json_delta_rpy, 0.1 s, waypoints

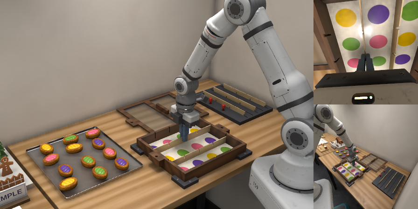R 286 -391 40, 0 0 -100, -37 93 0, 2. Base. Camera 764 860 869, -25 -85 -46, -96 28 1

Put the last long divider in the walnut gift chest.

{"arm": {"position": {"x": 0.2, "y": -0.1, "z": -10.0}, "rotation": {"roll": 0.0, "pitch": -0.3, "yaw": 0.7}, "grip": 0.00}, "base": {"forward": 0.7, "left": 0.0, "turn_left": 0.0}}
